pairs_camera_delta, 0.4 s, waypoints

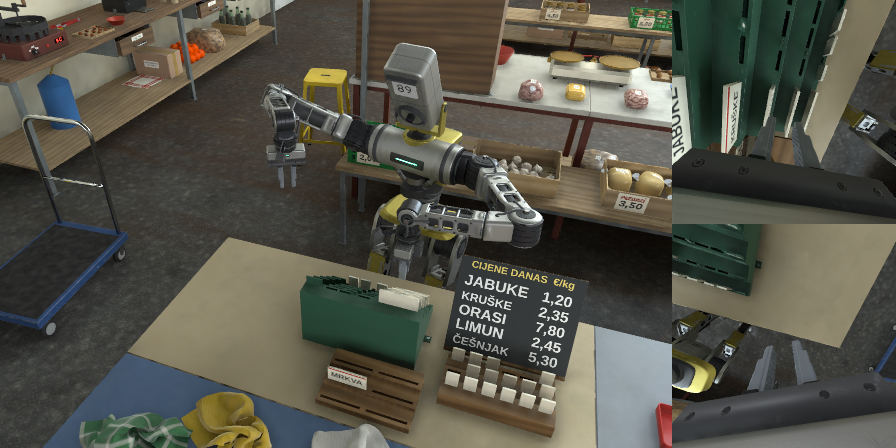R -149 -127 1634, 0 81 59, -99 9 -12, 24. L 197 138 1545, -1 81 59, 35 -55 76, 24. Base. Camera 1235, 0 -81 -59

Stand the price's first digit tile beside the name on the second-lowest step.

R: position x=+0 y=-1 z=-1 | L: position x=+123 y=+66 z=-91 rotation rx=-0.1 ry=+0.2 rz=-0.2 | base forward=+0 left=+0 turn_left=+0.0
